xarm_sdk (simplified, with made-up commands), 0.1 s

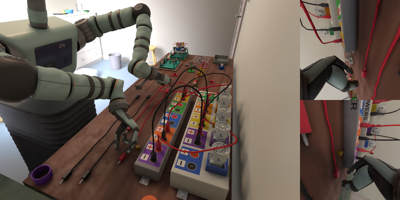R 572 -210 41, -1 -76 -65, 100 -2 2, 11, tips 13 23 104, 13 57 106, 6 37 62. L 566 252 44, -1 76 -65, -100 -3 -2, 12, tips 13 -22 104, 13 -56 106, 5 -37 62. Base. Camera 798 -531 437, -33 79 -51, 93 38 -1
right.set_servo_cartesian([571.9, -210.3, 41.1, 178.4, 49.2, 87.4])
right.set_gripper_position(120)
right.move_thumb(12.6, 22.6, 104.2)
right.move_index(13.2, 56.6, 105.8)
right.move_middle(5.6, 36.5, 61.8)
left.set_servo_cartesian([566.4, 252.3, 44.1, -178.6, 49.2, -87.5])
left.set_gripper_position(123)
left.move_thumb(12.5, -22.1, 104.1)
left.move_index(12.6, -55.9, 105.5)
left.move_middle(5.5, -36.7, 62.3)
base.move(0.0, 0.0, 0.0)

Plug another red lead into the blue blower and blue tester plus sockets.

right.set_servo_cartesian([571.2, -209.6, 33.8, 178.3, 48.9, 87.4])
right.set_gripper_position(121)
right.move_thumb(12.7, 22.4, 104.2)
right.move_index(13.6, 55.9, 105.8)
right.move_middle(5.6, 36.6, 61.9)
left.set_servo_cartesian([565.7, 252.1, 34.7, -178.5, 48.9, -87.5])
left.set_gripper_position(121)
left.move_thumb(12.5, -22.2, 104.1)
left.move_index(12.5, -56.3, 105.6)
left.move_middle(5.4, -36.7, 62.2)
base.move(0.1, 0.0, 0.0)
